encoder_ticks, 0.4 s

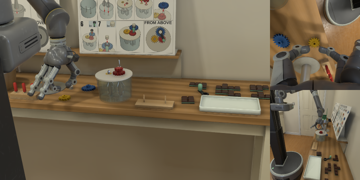R joints -30 64 -34 106 -104 -41 -5, 552 17 46, -3 2 -100, -84 55 4, 26, tips 0 -27 158, 30 124 157, 0 21 160, -30 125 157. Torso joints 995. Camera -629 -432 523, 92 13 -38, 12 -99 -5
1703,2774,1656,3256,867,1580,1997,26,0,-27,158,30,124,157,0,21,160,-30,125,157,995

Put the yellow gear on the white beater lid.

1726,2812,1686,3236,895,1608,1954,14,0,-23,156,30,122,159,0,17,158,-30,123,159,995
